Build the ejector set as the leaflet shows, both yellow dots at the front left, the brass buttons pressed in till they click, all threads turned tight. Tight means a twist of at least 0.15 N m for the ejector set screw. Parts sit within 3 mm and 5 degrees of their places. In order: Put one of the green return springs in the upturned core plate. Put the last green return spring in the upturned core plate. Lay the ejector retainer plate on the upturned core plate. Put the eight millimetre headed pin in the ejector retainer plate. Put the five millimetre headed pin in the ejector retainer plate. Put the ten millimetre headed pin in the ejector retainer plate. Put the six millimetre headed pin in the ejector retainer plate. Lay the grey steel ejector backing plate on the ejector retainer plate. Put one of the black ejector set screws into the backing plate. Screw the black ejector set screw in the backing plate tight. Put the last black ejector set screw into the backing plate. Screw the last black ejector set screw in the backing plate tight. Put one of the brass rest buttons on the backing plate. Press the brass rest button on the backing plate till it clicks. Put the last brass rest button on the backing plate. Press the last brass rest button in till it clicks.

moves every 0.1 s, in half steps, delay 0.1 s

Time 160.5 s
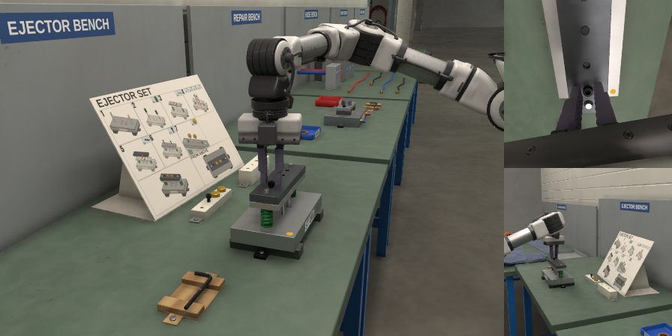C519 R509581448500600500598500482016e564522520

R500502500497380499500
R500500500497378499500
R499500498498378501500
R498500501498378501500
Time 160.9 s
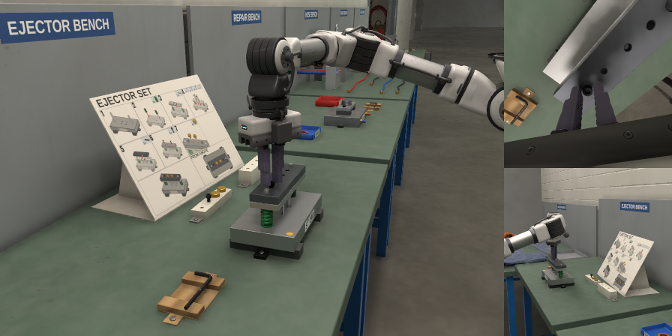C519 R509581448501600500576500565016e562526521

R500500500500378500500
R500500500500378500500
R500500500498378501500
R500500500497378499500
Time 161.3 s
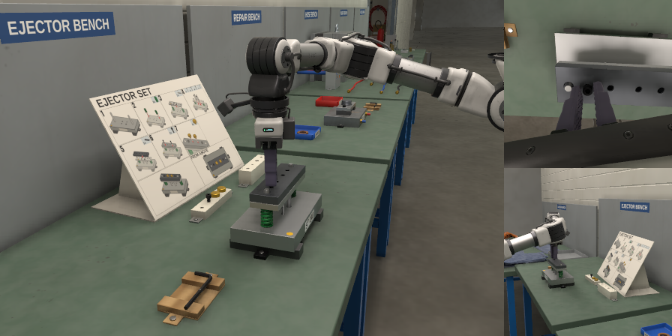C519 R509581448501600501498499600016e561531522

R501500502497378499500
R500500500498378501500
R500500500498378501500
R500500500500378500500
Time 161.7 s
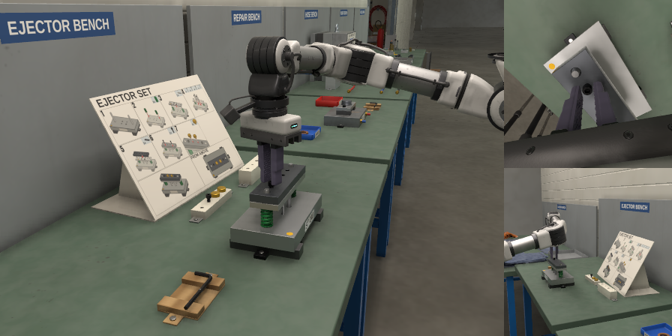C519 R509581448500600500421500561016e560534522

R498500501500378500500
R500502500497378499500
R500500500497378499500
R500500500498378501500
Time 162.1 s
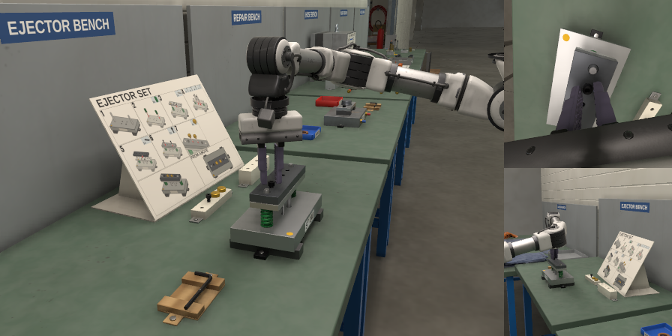C519 R509581448500600500403500477016e560537522

R500500500500376500500
R502500499499376498500e501492497
R500500500497378499500
R500500500498378501500
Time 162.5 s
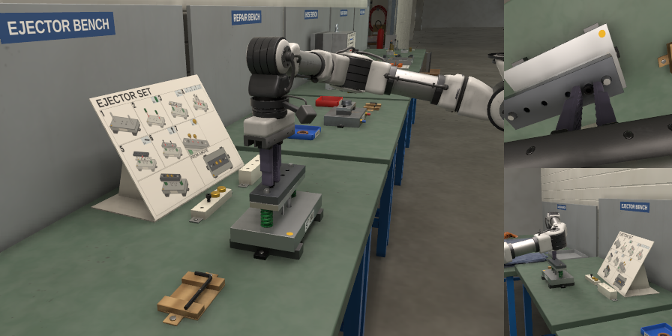C519 R509581448501600500458501409016e559538522

R500500500498378501500
R500500500500382500500
R500502500500406500500
R500504500500434500500
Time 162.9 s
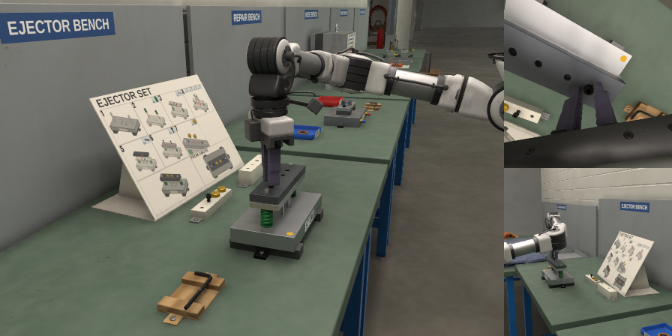C519 R509581448500600500543500410016e559539522

R500504500500464500500
hold
hold
hold
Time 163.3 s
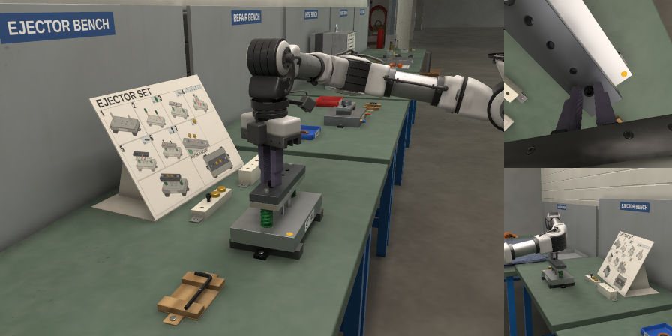C519 R509582448500600500569500428016e559540522

R500500500500500500483
hold
hold
hold
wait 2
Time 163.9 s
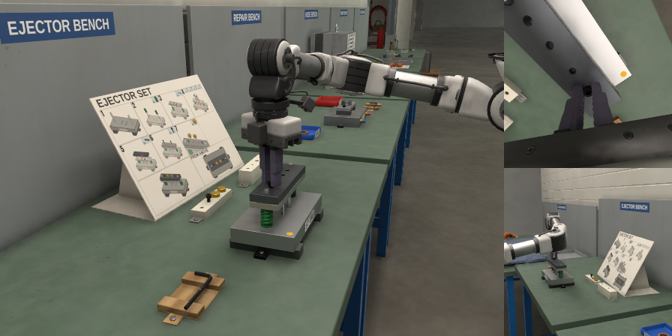C519 R509582448500600500569500428012e559540522

R498500501500512500500
R498500501500534500500
R498500501500564500500
R498500501500596500500
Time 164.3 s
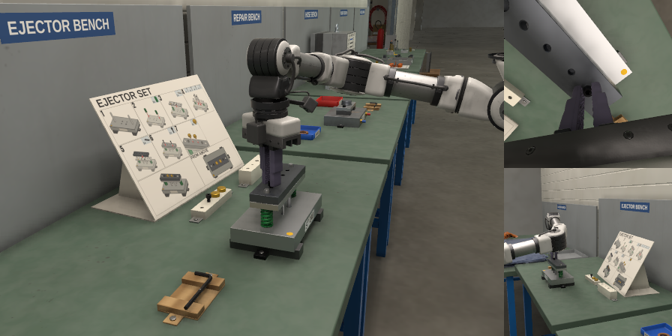C519 R509582448500600500561500421012e559540522

R498500501502616499500
R498500501503622501500
R498500501503624501500
R498500501503624501500
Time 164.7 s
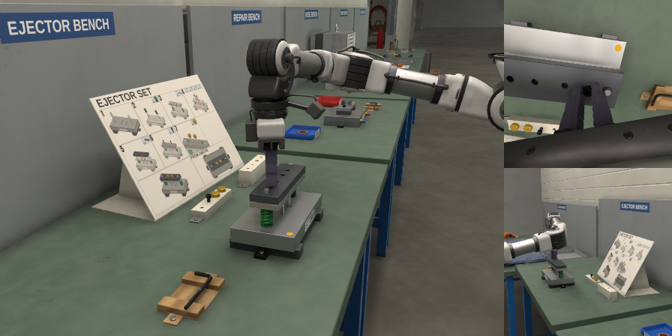C519 R509582448501600500499500400012e560538522

R498500501503624501500
R498500501503624501500
R498500501503624501500
R499500503502622499500
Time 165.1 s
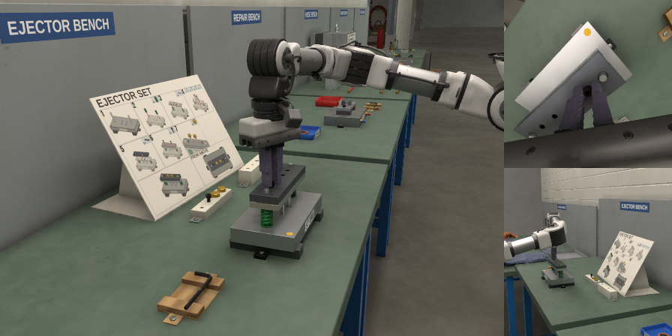C519 R509582448500600500415500447012e560534522

R499500503502622499500
R499500503503622501500e503490501
R501500502503622501500
R501500502502622499500
